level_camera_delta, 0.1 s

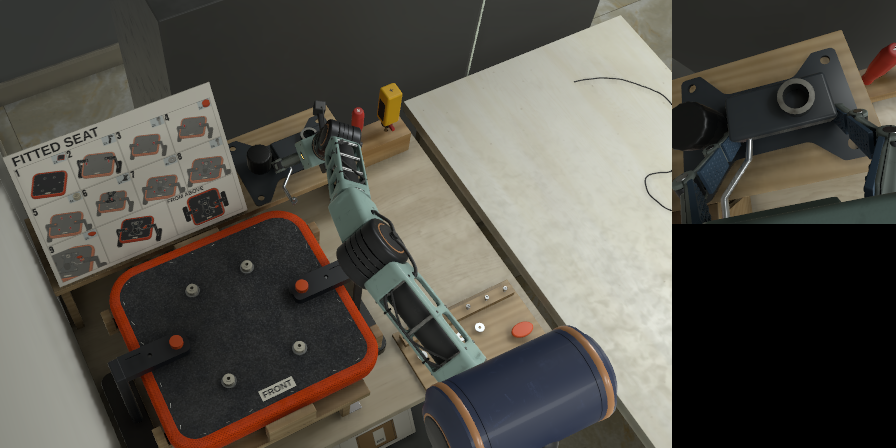R -20 1649 1230, -26 84 48, 88 0 47, 124. Base. Camera 1865, 3 84 54, 100 -3 0

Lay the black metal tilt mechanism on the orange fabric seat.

R501494500500500500486 B500500500
